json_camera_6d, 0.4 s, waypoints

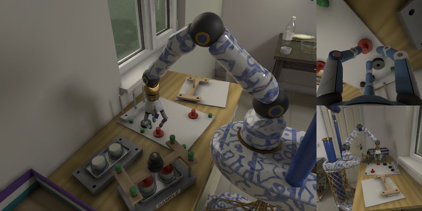R -15 88 1006, 6 82 58, -93 -16 32, 40, tips 0 -28 147, 24 14 147, -24 14 147. Base. Camera 744, -5 -82 -58
{"arm": {"position": [-0.015, 0.088, 1.006], "rotation": [-0.354, 0.555, -0.752, -0.934, -0.162, 0.320], "gripper": 0.040, "thumb": [0.000, -0.028, 0.147], "index": [0.024, 0.014, 0.147], "middle": [-0.024, 0.014, 0.147]}, "base": [0.000, 0.000, 0.000]}

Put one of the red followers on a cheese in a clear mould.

{"arm": {"position": [0.000, 0.094, 1.025], "rotation": [-0.355, 0.558, -0.750, -0.933, -0.160, 0.323], "gripper": 0.041, "thumb": [0.000, -0.027, 0.147], "index": [0.024, 0.014, 0.146], "middle": [-0.025, 0.014, 0.147]}, "base": [0.000, 0.000, 0.000]}
